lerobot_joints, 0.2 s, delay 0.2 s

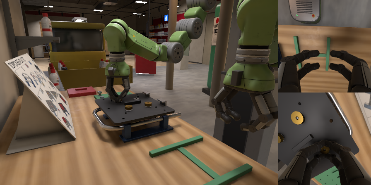R joints -11 30 7 75 121 147 167, 583 -100 85, 0 0 -100, 82 -58 0, 0, tips 19 -4 146, 18 4 146, -18 4 145, -18 -2 145. L joints 18 -23 66 73 68 -157 -39, 433 311 112, 0 0 -100, -1 100 0, 24, tips 18 20 131, 18 -20 131, -18 -20 131, -18 20 130. Torso joints 790. Base. Camera 818 536 302, -44 -85 -28, -89 46 0
{"right_j1.pos": -11.0, "right_j2.pos": 29.9, "right_j3.pos": 7.2, "right_j4.pos": 75.1, "right_j5.pos": 120.8, "right_j6.pos": 146.8, "right_j7.pos": 167.1, "right_grip.pos": 0, "right_thumb_x.pos": 19.2, "right_thumb_y.pos": -3.5, "right_thumb_z.pos": 146.1, "right_index_x.pos": 18.4, "right_index_y.pos": 3.6, "right_index_z.pos": 145.7, "right_middle_x.pos": -18.4, "right_middle_y.pos": 3.9, "right_middle_z.pos": 145.3, "right_ring_x.pos": -18.4, "right_ring_y.pos": -2.2, "right_ring_z.pos": 144.9, "left_j1.pos": 17.8, "left_j2.pos": -22.5, "left_j3.pos": 66.2, "left_j4.pos": 72.7, "left_j5.pos": 67.9, "left_j6.pos": -157.1, "left_j7.pos": -39.3, "left_grip.pos": 19, "left_thumb_x.pos": 18.4, "left_thumb_y.pos": 20.0, "left_thumb_z.pos": 130.6, "left_index_x.pos": 18.4, "left_index_y.pos": -20.2, "left_index_z.pos": 130.7, "left_middle_x.pos": -18.4, "left_middle_y.pos": -20.0, "left_middle_z.pos": 130.6, "left_ring_x.pos": -18.4, "left_ring_y.pos": 20.4, "left_ring_z.pos": 130.3, "t1.pos": 790.0, "forward.pos": 0.0, "left.pos": 0.0, "turn_left.pos": 0.0}

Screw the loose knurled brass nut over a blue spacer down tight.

{"right_j1.pos": -11.0, "right_j2.pos": 29.8, "right_j3.pos": 7.4, "right_j4.pos": 74.9, "right_j5.pos": 120.9, "right_j6.pos": 146.7, "right_j7.pos": 164.6, "right_grip.pos": 5, "right_thumb_x.pos": 18.2, "right_thumb_y.pos": -13.4, "right_thumb_z.pos": 146.9, "right_index_x.pos": 18.4, "right_index_y.pos": 13.7, "right_index_z.pos": 146.6, "right_middle_x.pos": -18.4, "right_middle_y.pos": 13.7, "right_middle_z.pos": 146.8, "right_ring_x.pos": -18.4, "right_ring_y.pos": -13.3, "right_ring_z.pos": 146.6, "left_j1.pos": 17.8, "left_j2.pos": -22.6, "left_j3.pos": 66.2, "left_j4.pos": 72.8, "left_j5.pos": 67.9, "left_j6.pos": -157.1, "left_j7.pos": -39.3, "left_grip.pos": 19, "left_thumb_x.pos": 18.4, "left_thumb_y.pos": 20.8, "left_thumb_z.pos": 130.1, "left_index_x.pos": 18.4, "left_index_y.pos": -20.4, "left_index_z.pos": 130.9, "left_middle_x.pos": -18.4, "left_middle_y.pos": -20.7, "left_middle_z.pos": 130.5, "left_ring_x.pos": -18.4, "left_ring_y.pos": 21.0, "left_ring_z.pos": 130.4, "t1.pos": 790.1, "forward.pos": -0.1, "left.pos": -0.1, "turn_left.pos": 0.0}
